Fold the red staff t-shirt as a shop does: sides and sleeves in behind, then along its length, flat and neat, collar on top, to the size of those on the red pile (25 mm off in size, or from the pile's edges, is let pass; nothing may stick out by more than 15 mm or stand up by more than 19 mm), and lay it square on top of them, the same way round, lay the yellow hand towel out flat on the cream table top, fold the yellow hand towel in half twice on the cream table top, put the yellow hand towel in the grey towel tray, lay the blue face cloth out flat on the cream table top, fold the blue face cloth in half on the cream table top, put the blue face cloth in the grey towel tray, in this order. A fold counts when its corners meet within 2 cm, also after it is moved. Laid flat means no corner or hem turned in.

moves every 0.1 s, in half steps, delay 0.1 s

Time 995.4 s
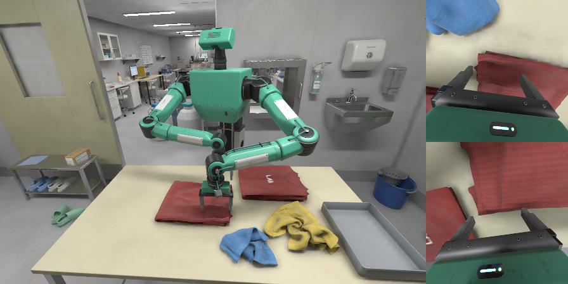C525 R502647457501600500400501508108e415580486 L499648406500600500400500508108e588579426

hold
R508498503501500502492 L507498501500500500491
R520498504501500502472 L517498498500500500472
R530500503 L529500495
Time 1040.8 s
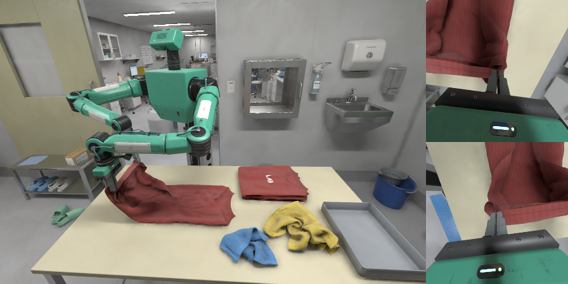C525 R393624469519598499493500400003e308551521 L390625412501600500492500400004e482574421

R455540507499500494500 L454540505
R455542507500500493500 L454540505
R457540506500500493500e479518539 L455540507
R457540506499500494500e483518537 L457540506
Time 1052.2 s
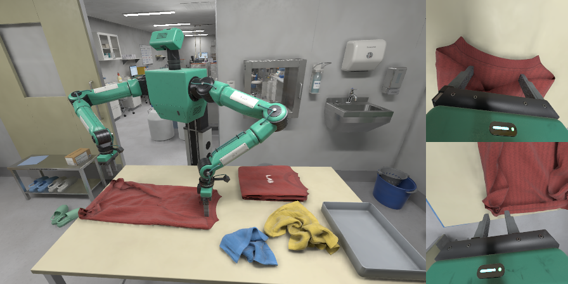C525 R354642471500600500492500400035e298554537 L488664426499600500493500400105e565561448

L516502507
L520500506
L524502508499498498500
L529502508
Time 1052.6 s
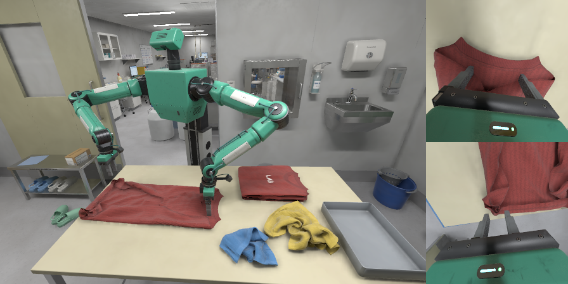C525 R354642471500600500492500400035e298554537 L492664427499600500494500400105e567559450

L530502510499498498500
L532502510
L532500510497498499500
L529502508
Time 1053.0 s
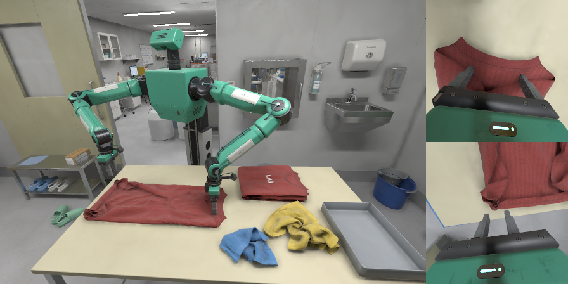C525 R354642471500600500492500400035e298554537 L497664429500600500495500400105e569556452

L528502506
L526502507499498498500
L521502508
L516502507
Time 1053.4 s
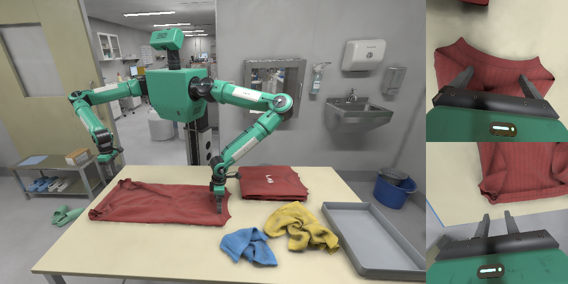C525 R354642471500600500492500400035e298554537 L503664430500600500497500400105e572552454

L509502504
L507500503
hold
hold
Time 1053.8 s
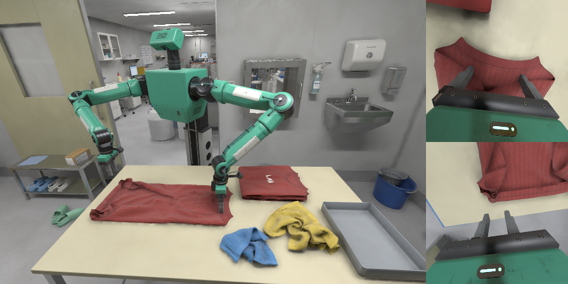C525 R354642471500600500492500400035e298554537 L504664431500600500497500400105e573551455

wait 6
R502498503500502500500 L501494502
R502500503500506500500 L501486502
R505500504500512500500 L500470500
R506500506500518500503 L497456499500500500497
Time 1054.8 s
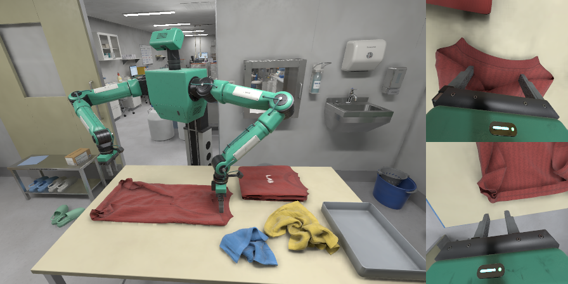C525 R355642471500600500490500400035e298554537 L504663431500600499497499400105e573550455

R507502507500524500500 L492450498500504500500
R509502506500526500500 L486452497500508500495
R510502508497526499500 L475460497500518500500
R510502508497526499500 L461468494500526500493
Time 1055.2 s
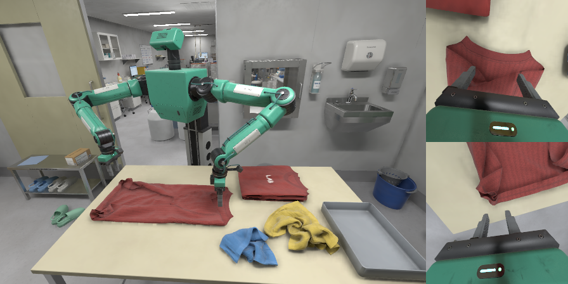C525 R356642472500600501474501404038e299555537 L503653430500600500493500400097e575546457

R509502506500526500500 L441472492500530500500
R509502506500526500503 L425472490500532500494
R508504505500524500500 L418476490500530500500
R506502506500524500500 L411478490500528500494
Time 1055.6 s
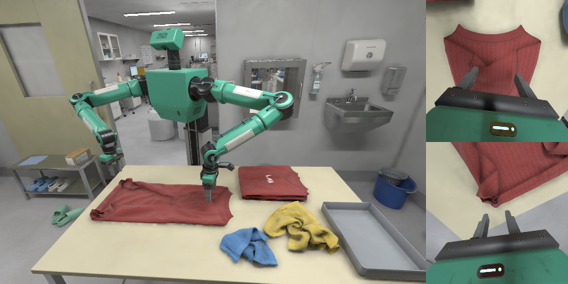C525 R359643473500600500453500412038e299558537 L488646427500600500469500405084e569554451

R507500507500522500500 L408480489500526500500
R507502507500522500504e502504496 L406482490498526501495
R509502506500520500500e503502493 L406484490498526501500
R508500505500520500500 L407486490500526500495e422544450
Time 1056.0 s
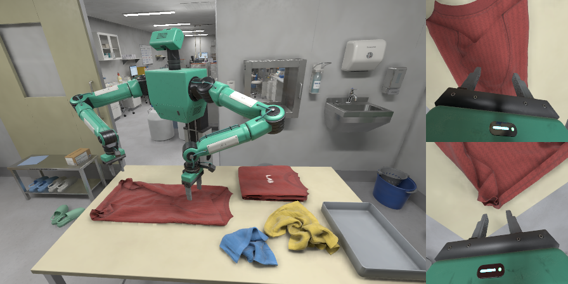C525 R360644474500600500438500421042e299559536 L468642424500600500450499413073e555566441

R508500505500520500500 L406488490500526500500
R507502507500522500500 L405488491500526500494
R507502507500522500500 L406490493500526500500
R509502506499524498503 L409492494498528501496
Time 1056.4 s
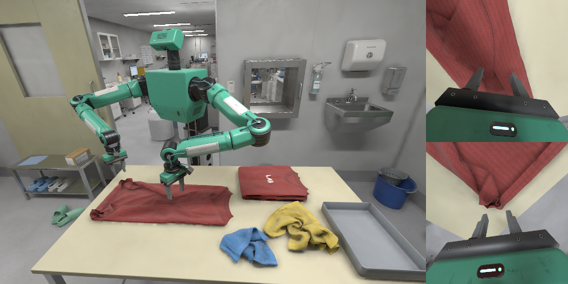C525 R362645475500600500428500431042e300560536 L450640422500600500436500424062e542572433

R510502505499526498500 L410496492498530501500
R510502508500526500500 L411498494500530500500
R510502508500526500500 L411498494500530500500
R510502505498528501500 L412500496498532501495
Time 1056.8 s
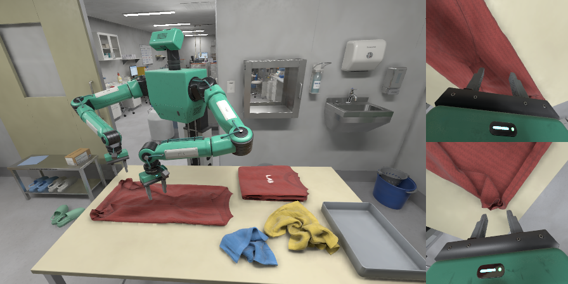C525 R364645476500600500416500446045e300562536 L430640420500600500420500440058e523578426

R510502505498528501500 L414502495498532501500
R511502507500528500503 L414502495498530501500
R511502507500528500500 L415504496498530501500
R511502507500528500500e504506495 L418506497498532501496e414498495
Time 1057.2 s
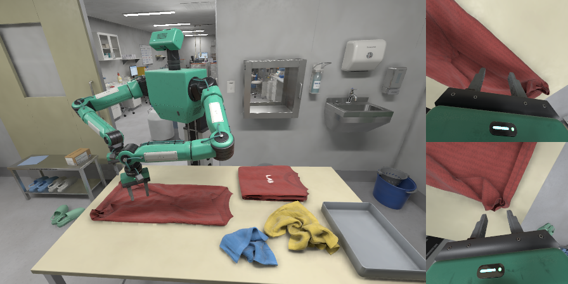C525 R366646477500600500406500465048e301565537 L411640418500600500408500461053e504580423

R511502507500528500500 L417506495498532501500
R510502505500526500500 L420508496500530500500
R509502506500526500500 L422512499500530500500
R509502506500528500503 L426514499498530501496
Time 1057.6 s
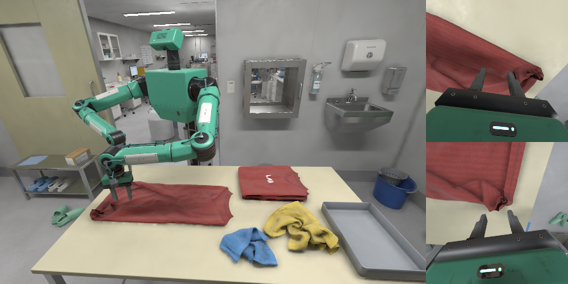C525 R368647478500600500401500486048e301567536 L392642417500600500401500484049e485580423

R509502506500524500500 L435512498498526501500
R510500505500518500500 L450510499498520501500
R508500505500512500500 L468508501498514501500
R504500502500508500500 L482504502499508503500
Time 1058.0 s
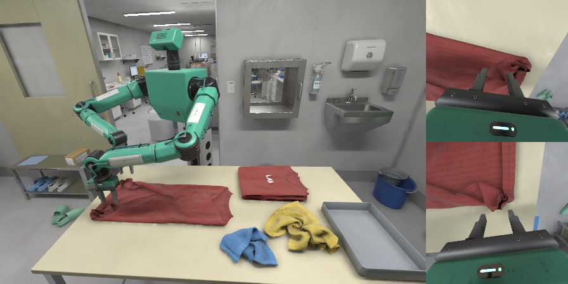C525 R370648479500600500400500505051e302569536 L377646416500600500400500505045e469580426

L491500501
L498500501500500500500
hold
hold
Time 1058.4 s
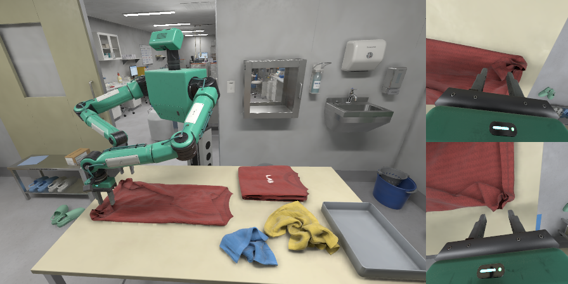C525 R370648479500600500400500507051e302570536 L375647416500600500400500507045e467581426

hold
hold
L504498502
L506498501
L504498500
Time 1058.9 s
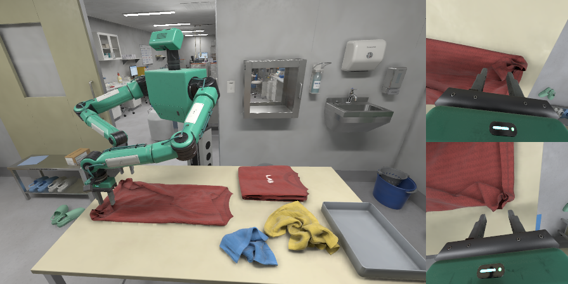C525 R370648479500600500400500507051e302570536 L375647416500600500400500507045e467581426

hold
hold
hold
R505510504 L505510504
R509524506 L508524505
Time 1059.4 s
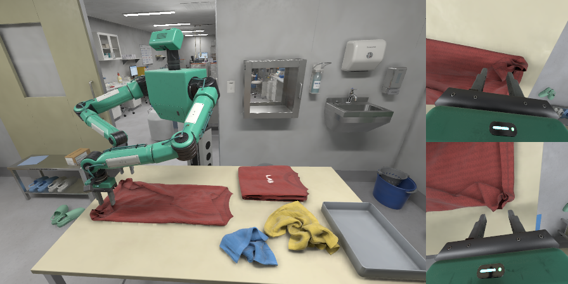C525 R370648479500600500400500507051e302570536 L375647416500600500400500507045e468581426

R510534505 L509534504
R508538505 L507536503500502500500
R505538504 L504538502
R503538501e508516497 L504536502
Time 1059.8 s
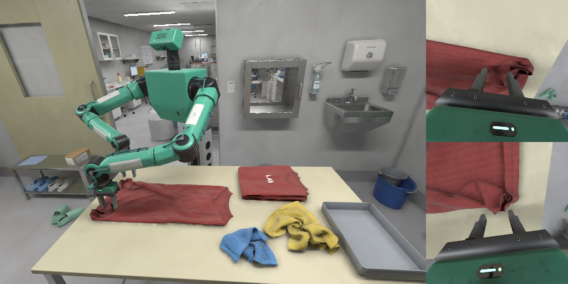C525 R372656480500600500400500507051e304575536 L377655416500600500400500508045e468585428

R501536502e508514497 L504532502
R501528502500500500493e506512499 L503526501500500500494
R501514502 L504514500
R501504502500500500494 L504502502500500500490
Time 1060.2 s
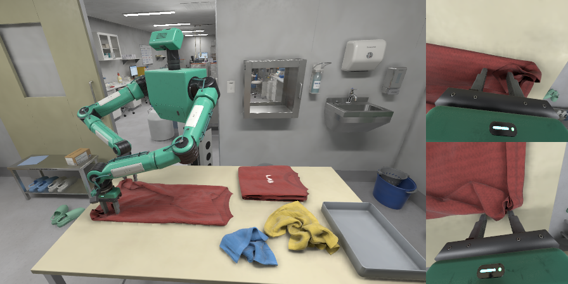C525 R372663480500600500400500507044e306577536 L377661417500600500400500508044e468587429

L504498502
R503498501500500500494 L506498501500500500494
L506498501
R501498502500500500492 L506498501500500500494
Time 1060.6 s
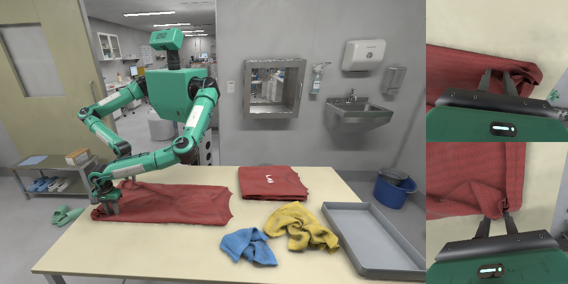C525 R372664480500600500400500507032e306578536 L378662417500600500400500508028e468587429

L506498501
R501498502498500501494 L504498500498500501495
L504498500
R501498502500500500494 L506498501500498500495
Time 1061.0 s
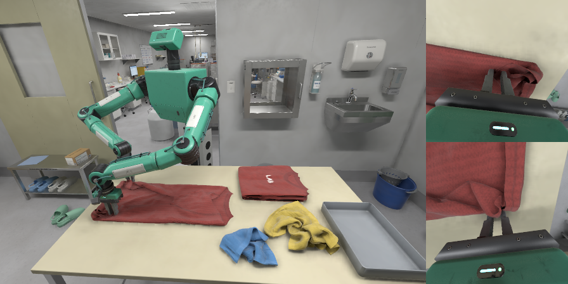C525 R372664480500600500400500507018e306578536 L379662416500600500400500508017e469587429

R501500502 L506498501
R501500502500500500494 L506498501500500500494
R501498502500500500494 L506498501500502500494
L506498501500500500495
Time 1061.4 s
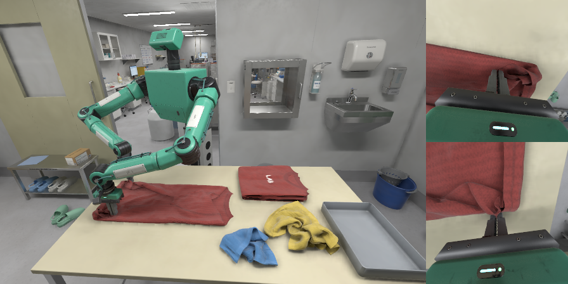C525 R372664480500600500400500507003e306578536 L379662416500600500400500507003e470587429

hold
hold
hold
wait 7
R498490501 L498488501
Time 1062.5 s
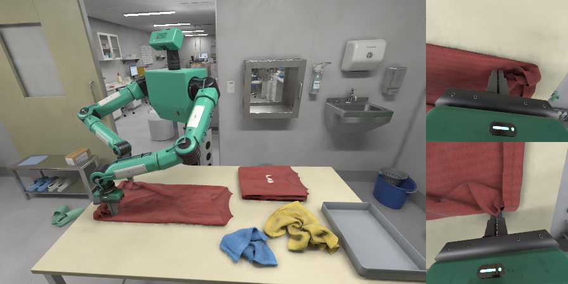C525 R372664480500600500400500507003e306578536 L380662416500600500400500507002e470587429

R496482500 L494478501
R493470500 L485466502
R488462500 L478456502
R484458501 L474452500e471474495
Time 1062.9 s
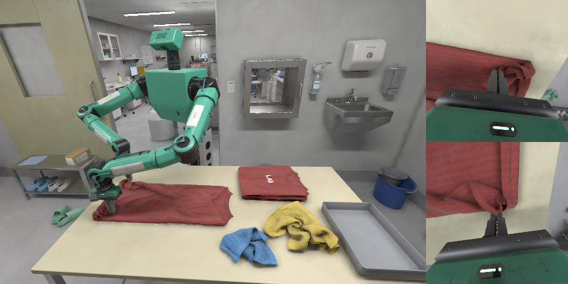C525 R370659479500600500400500507003e304576537 L377657416500600500400500507002e469586428

R484456501 L472454496
R481456500 L469458496500502500500
R480458503 L465458496
R479460504 L464462495
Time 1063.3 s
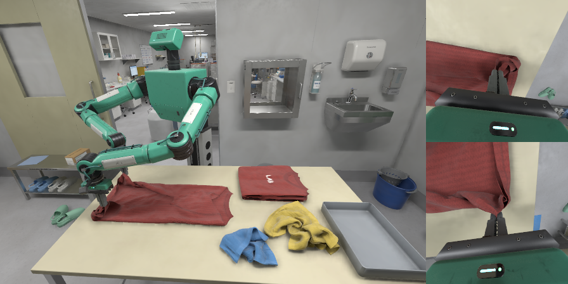C525 R366648479500600500400500507003e300569540 L369646415500600500400500508002e461579428

R476462503500502500500 L462462493
R476464503e487472513 L461466491
R473464503 L460468489
R473466503 L458472489
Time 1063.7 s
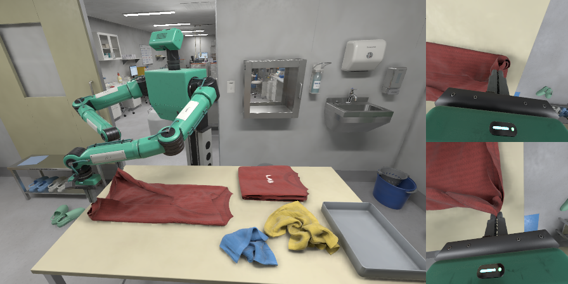C525 R361641480500600500400500508003e298564543 L361640413500600500400500508002e454576429

R472468504 L457472487
R472470504 L455474485
R472472504 L458480486
R478480502 L468484490
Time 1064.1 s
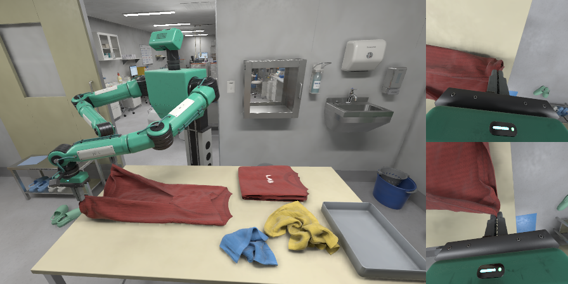C525 R353634480500600500400500508003e294559549 L350634409500600501400500508002e439570435

R487488501 L481490493
R496492500 L492494495
L502496499
hold
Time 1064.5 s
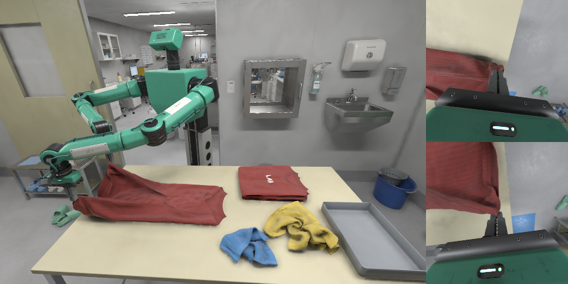C525 R351632481501600500400501508003e293558550 L347633408500600500400500508002e435569437

hold
hold
hold
hold
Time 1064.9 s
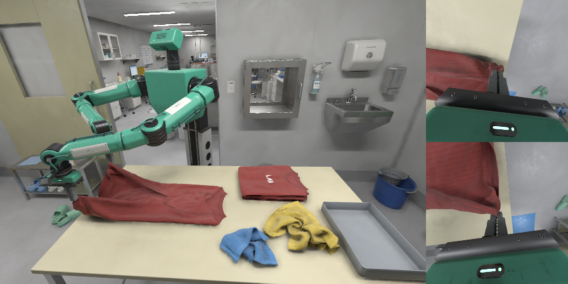C525 R351632481500600500400500508003e293558550 L347633408500600500400500508002e436569437

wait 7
R500504500 L501498502
R497512499 L501500502
R493522497 L499502503
R490530492 L499504503
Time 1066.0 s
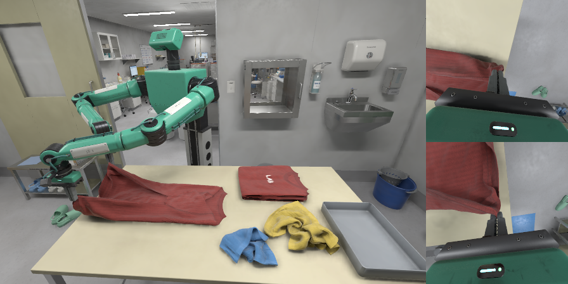C525 R350635480500600500400500508003e293559551 L347633408500600500400500508002e435569438

R488532489501498502500 L499506503
R489532486 L499506503
R491532482 L499506503
R492530479 L499504503
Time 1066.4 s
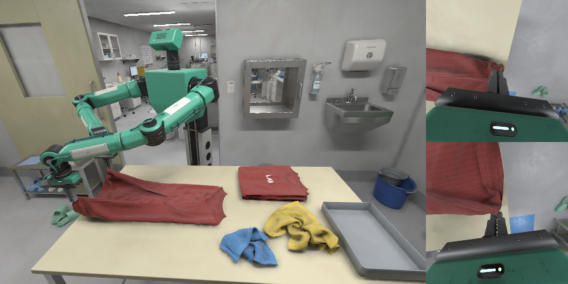C525 R347641478500600500400500507003e294562549 L346635409500600500400500508002e434569439

R492528476 L499504503
R493526474 L499504503498498501500
R495524473 L500504504
R495524473e514508473 L500504504500500500500
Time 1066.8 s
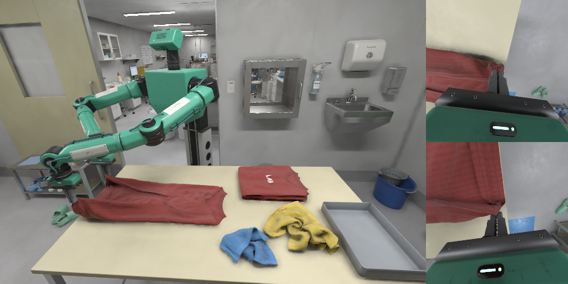C525 R345649472500600500400500507003e297566545 L345636409500600499400500507002e433570440

R495524470 L499504503
R493522469 L499504503
R494522471 L502504503
R494522471 L502504503
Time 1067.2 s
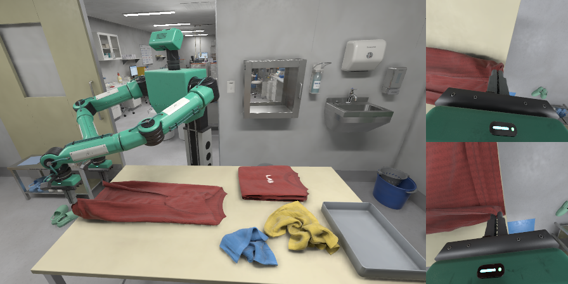C525 R343654466500600501400500507003e299567541 L344638409500600500400500507002e431570441

R495522470 L499504503
R494522471 L499504503
R496516479 L500502504
R499508487 L502500503
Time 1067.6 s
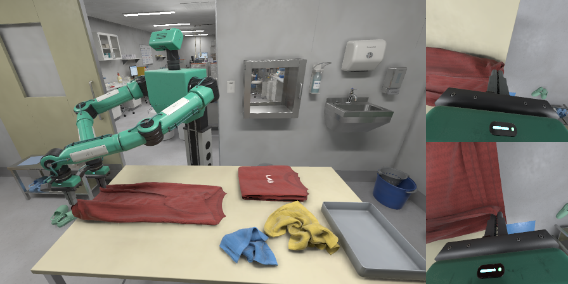C525 R341660459500600501400500507003e303571535 L343639409500600500400500508002e430570443

hold
R503498498
hold
hold
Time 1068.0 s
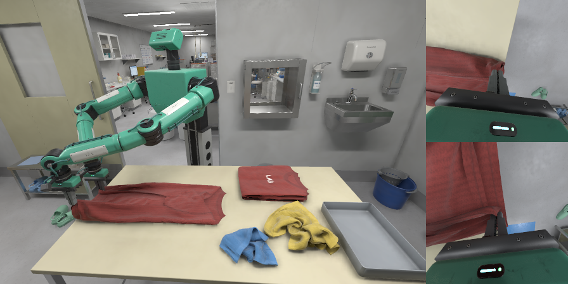C525 R341661457500600500400500507003e304571535 L343640410500600500400500508002e430570443

R501498502
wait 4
R503498501500500500508 L507498500
R501496502500500500528 L508498497
R501486502 L507500493
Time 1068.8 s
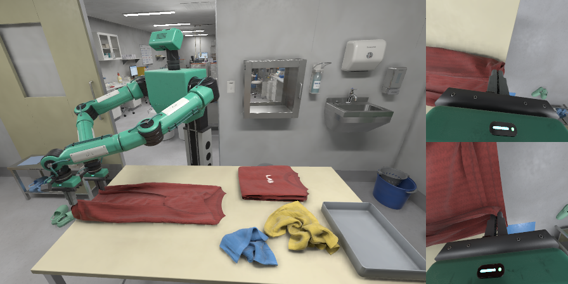C525 R341661457500600500400500507014e304571535 L343640409500600500400500507002e430571443

R501476502498502501509 L506502491
R501462506 L507502493
R503452508500498500500 L507500493
R504460507500488500500 L507498496
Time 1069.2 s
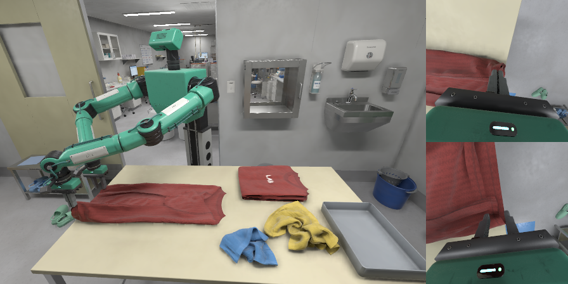C525 R340654458500600499400500508034e302569536 L344641407500600500400500508002e430571443

R505476504500480500503 L505498497
R506488501500472500500 L505500497
R504494500500466500500 L506500499
R506496499501464502500
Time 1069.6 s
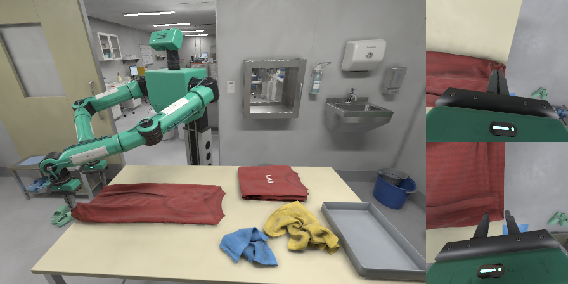C525 R341650458500600499401500486037e301565537 L344641406500600500400500507002e429570443

R508496497501466502500 L507498500
R510496496500466500500 L506498499
R511496495500466500503
R511496495500466500500 L504498500
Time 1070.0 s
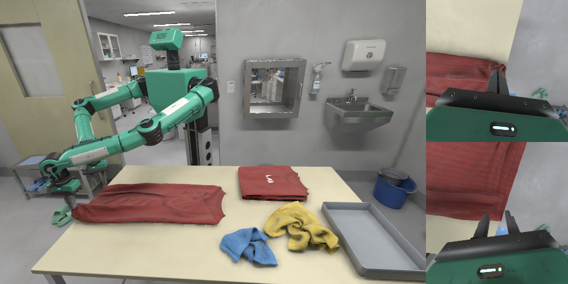C525 R343650457500600500408500461040e301564535 L345641406500600500400500507002e429570443

R510496494500464500500
R512498493500464500500 L504498500
R513498494500466500500e508492483 L504498500
R513496494500466500500 L507498500
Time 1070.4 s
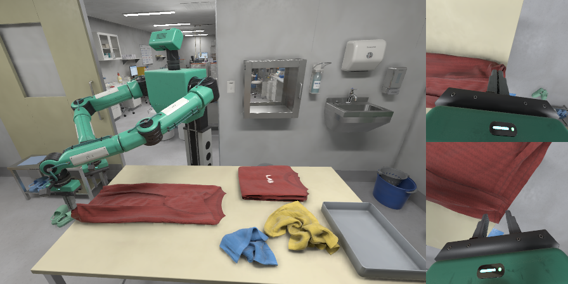C525 R344649456500600500420500440040e302564533 L345641405500600500400500508002e429570443

R512496493500466500504 L507500500
R514498492500466500500
R514498492500464500500 L504498500
R512496493500464500500
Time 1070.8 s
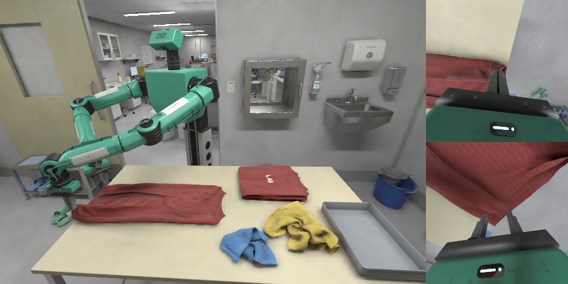C525 R347649454500600500442500419044e304562530 L345642404500600500400500507002e429570444

R509496492500466500500 L506498501
R511498491500466500500 L506498501
R512500490500466500500 L506498499
R514500482498466501500 L506500499
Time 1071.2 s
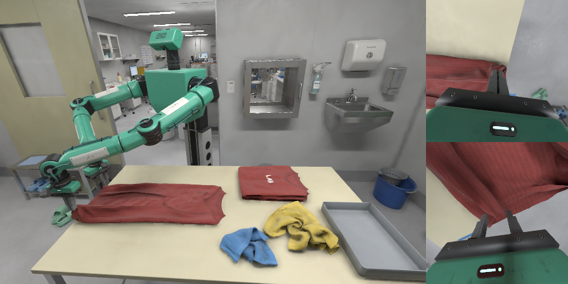C525 R349649452500600500465500406044e306562527 L345642404500600500400500507002e429570444

R515500472498466501500 L506500499
R515502467500470500500 L508500497
R513504468500474500500
R510502478500482500500 L507498500
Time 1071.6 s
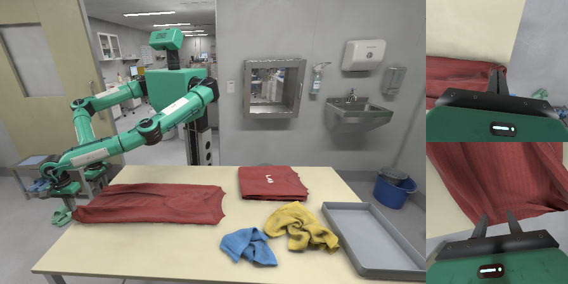C525 R351650446500600500485500401044e309562523 L346643403500600500400500508002e429570444

R506500487500490500500 L506498501
hold
R502498499
hold
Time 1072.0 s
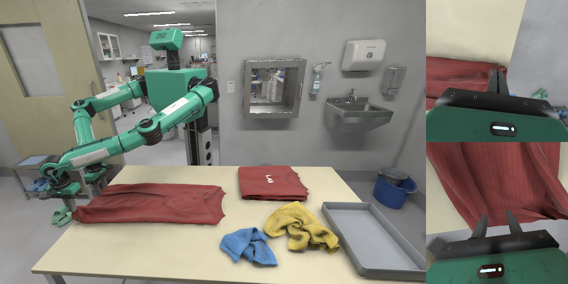C525 R352650443500600500492500400044e311563520 L346643403500600500400500507002e429570444

R503498501
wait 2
R508508497500498500492
R516516495500498500478
R521524492
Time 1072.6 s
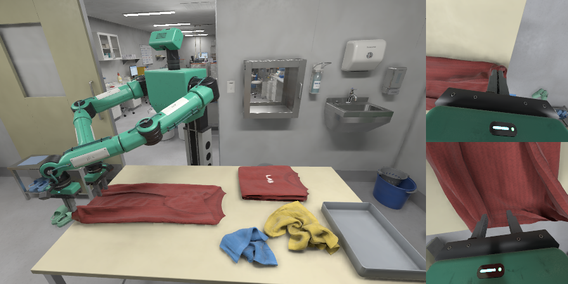C525 R353652442501600500493500400033e312563519 L346643403500600500400500507002e429570444

R520528490499500503492
R516532495
R509534499
R504532500
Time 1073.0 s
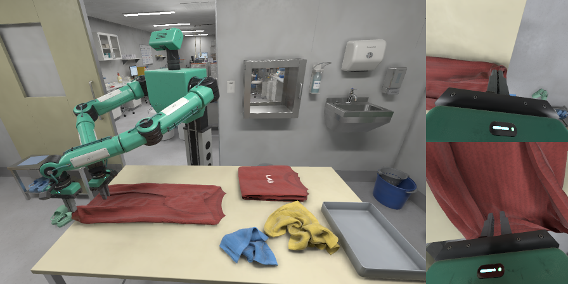C525 R356660440500600500493500400015e317568516 L346643403500600500400500507002e429570444

R501524502
R499514503
R494502501
R485498502
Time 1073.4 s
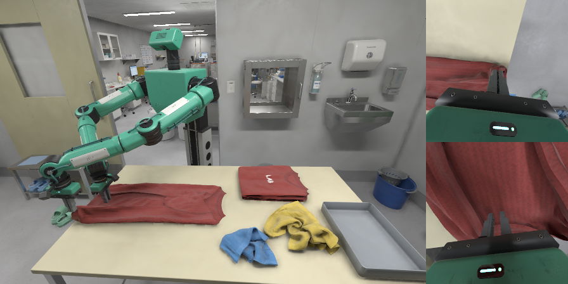C525 R356664440500600500493500400015e317571516 L346643403500600500400500507002e429570444

R478498502
R476498503
R476498503
R478498502
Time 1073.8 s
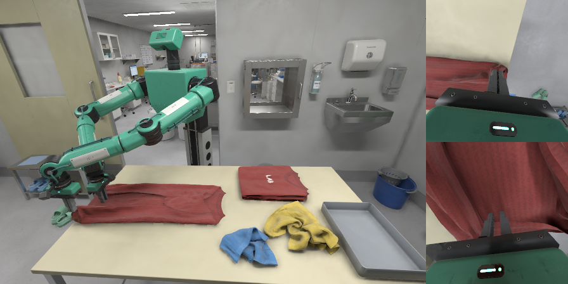C525 R351664441500600500493500400015e316570517 L346643403500600500400500507002e429570444

R476498503
R476498503
R476498503
R476498503
